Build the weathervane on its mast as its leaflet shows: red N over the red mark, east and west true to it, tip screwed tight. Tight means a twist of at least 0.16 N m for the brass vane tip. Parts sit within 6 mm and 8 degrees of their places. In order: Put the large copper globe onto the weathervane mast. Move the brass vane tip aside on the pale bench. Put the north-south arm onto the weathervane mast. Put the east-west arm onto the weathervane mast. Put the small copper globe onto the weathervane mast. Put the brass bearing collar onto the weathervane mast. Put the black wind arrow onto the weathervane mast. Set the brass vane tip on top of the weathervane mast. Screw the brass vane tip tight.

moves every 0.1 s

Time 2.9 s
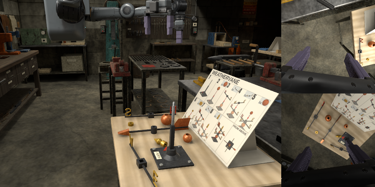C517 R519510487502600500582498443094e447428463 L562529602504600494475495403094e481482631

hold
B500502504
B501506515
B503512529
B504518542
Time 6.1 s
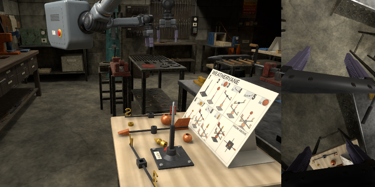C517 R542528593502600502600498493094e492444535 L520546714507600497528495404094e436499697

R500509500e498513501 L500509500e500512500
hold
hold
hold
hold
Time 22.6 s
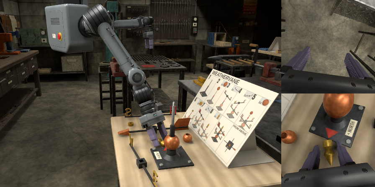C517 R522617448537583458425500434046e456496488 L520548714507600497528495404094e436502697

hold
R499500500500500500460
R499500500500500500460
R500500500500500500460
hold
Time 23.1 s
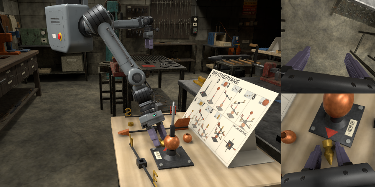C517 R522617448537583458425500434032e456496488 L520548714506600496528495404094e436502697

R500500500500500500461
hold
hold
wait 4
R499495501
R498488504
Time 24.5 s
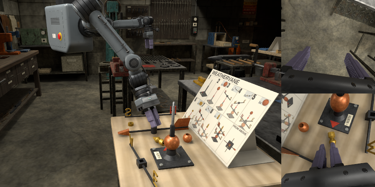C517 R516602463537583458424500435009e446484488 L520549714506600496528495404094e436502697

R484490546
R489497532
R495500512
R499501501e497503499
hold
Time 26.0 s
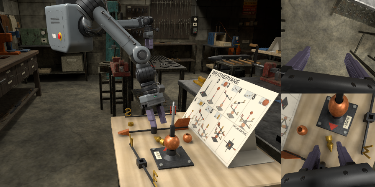C517 R520600455526591469424500436046e449483489 L520548714507600497528495404094e436502697

R502508494502500502500
R501505497
hold
R500500500
hold
hold
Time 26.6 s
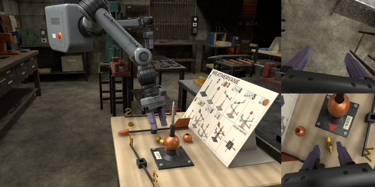C517 R520602454525592470424500436046e452484489 L520549714506600497528495404094e436502697

R500503499
R501508499
R501515498
R502520497
R503521497
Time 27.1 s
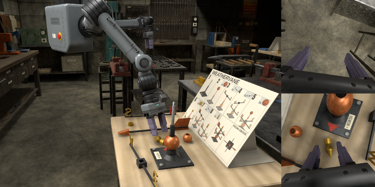C517 R521609453525592470424500436046e455488489 L520548714506600497528495404094e436502697

R502521497
R501517497e506512500
R501513498e504510500
R501509499e502507500
R501506500e502505500
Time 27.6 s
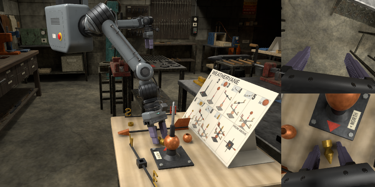C517 R522617452525592470424500436046e459494489 L520548714506600496528495404094e436502697

Re501502500
hold
R499500499
R499500499500500500460
R500500500500500500460
R500500500500500500460
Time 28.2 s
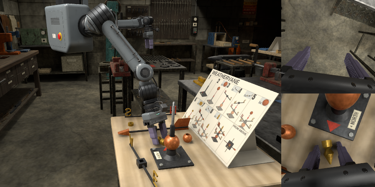C517 R522617452525592470424500436046e459495489 L520549714506600497528495404094e436502697

hold
R500500500500500500463
hold
hold
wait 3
R500495502
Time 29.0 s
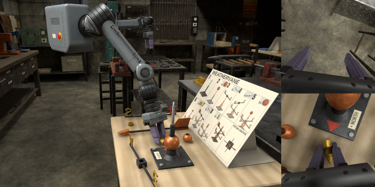C517 R522617452525592470424500436026e459495489 L520548714506600497528495404094e436502697

R500488505
R499480511
R499475518
R498474528
R498475538501499500500
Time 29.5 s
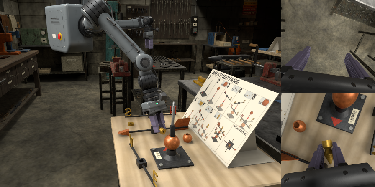C517 R521607460525592470424500436026e454487489 L520549714506600496528495404094e436502697

R497481544501498500500
R497489547500497500500e494493501
R497498548500496500500e499500500
R497506546500495500500
R498515537500495500500
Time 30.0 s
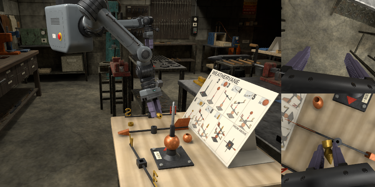C517 R520602486527592472428500431026e452483489 L520548714506600497528495404094e436502697

R498522527500496500500
R499524517501497500500
R499524509
R500519502500499500500e511511501
R500513500e506509500
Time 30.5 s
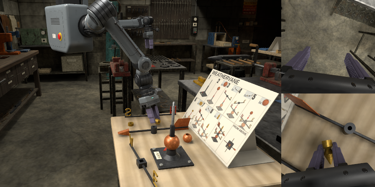C517 R519615494528592473431500427026e460489490 L520548714506600497528495404094e436502697

R499508500
R500505499500500500520
hold
hold
hold
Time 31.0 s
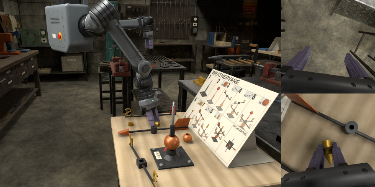C517 R519617494528592473431500427026e462491490 L520549714506600497528495404094e436502697

hold
hold
hold
hold
R498497502
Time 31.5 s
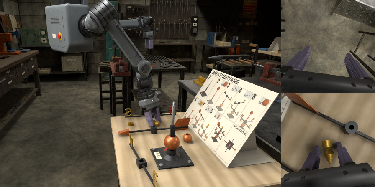C517 R519617494528592473432500427046e462490490 L520548714507600497528495404094e436502697

R497493503
R495486505500501500500
R494479506500503500500
R493473509500507500500
R493470512500510500500e488492499
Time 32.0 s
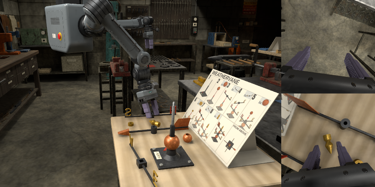C517 R516606498527592471426500432046e456486490 L520549714506600496528495404094e436502697

R495470517500514500500e496497500
R496472521500517500503
R497477527500518501500
R498485532500519501500
R499496534499519500500
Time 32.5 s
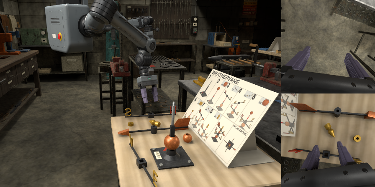C517 R514594512516592465409501459049e462486491 L520548714506600497528495404094e436502697

R499506533499518500500e549513517
R499513528500516501500e545511519
R499517521500514501500e537512518
R499515513500510501500
R500511506500507500500
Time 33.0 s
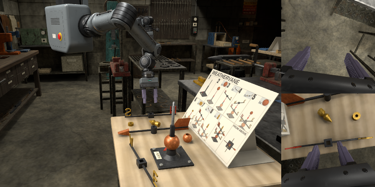C517 R514601524506592461401500484049e483492499 L520548714506600497528495404094e436502697

R500506502
hold
hold
hold
R501503499
R501507499
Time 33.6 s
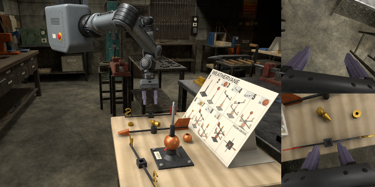C517 R514603524506592461401500486049e484494500 L520548714507600496528495404094e436502697

R501512498
R501517497
R502519496
R502518497
R501515497
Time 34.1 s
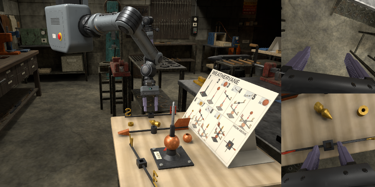C517 R515612522506592461401500485049e487497502 L520548714507600497528495404094e436502697

R500512498
R500508499
R500505499
hold
R500501500
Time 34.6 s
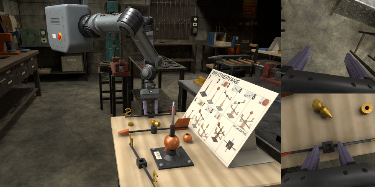C517 R515615522506592461401500485049e489498503 L520548714506600497528495404094e436502697

R500500501500500501460
R500500500500500501460
R500500500500500500460
hold
R500500500500500500460
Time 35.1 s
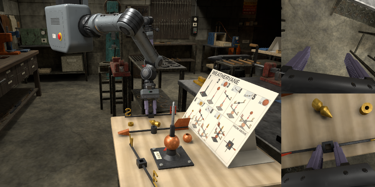C517 R515615522505592461401499485030e489498503 L520549714506600496528495404094e436502697

R500500500500500500469
hold
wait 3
R500495498
R500489494500498500500
R501482488500496500500
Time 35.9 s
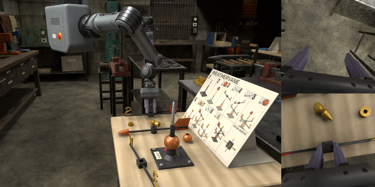C517 R515612520506592461401499483029e487496502 L520548714506600497528495404094e436502697

R502476483500493500500
R503471477500489500500
R503469471500486499500e463470486
R502471467500484500500e457470486
R502473466500483500500
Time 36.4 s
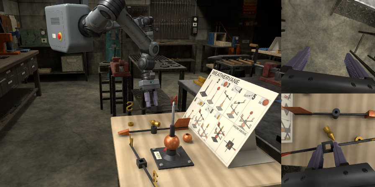C517 R516597505515592464409499459029e470482495 L520548714507600496528495404094e436502697

R504474464500482499500
R503475463500481500500
R503475462500481500500
R503476462500482499500
R504477462500482499500e467487502
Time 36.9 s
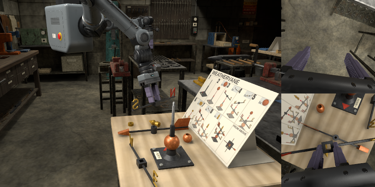C517 R517584485527592472428500430029e447468494 L520548714507600496528495404094e436502697

R503478462500481500500e472492502
R503479461500481500500e479491503
R503479461500482500500
R504479461499482499500
R503479461499482499500
